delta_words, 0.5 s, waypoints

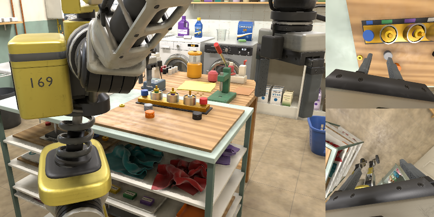R 213 168 511, 0 100 0, 33 0 -95, 110. L -84 351 1325, 0 100 0, 75 0 -66, 43. Base. Camera 482, 0 34 94, 100 0 0

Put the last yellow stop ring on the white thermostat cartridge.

R right 0 L left 107 down 74 tipaway 0 B500500500
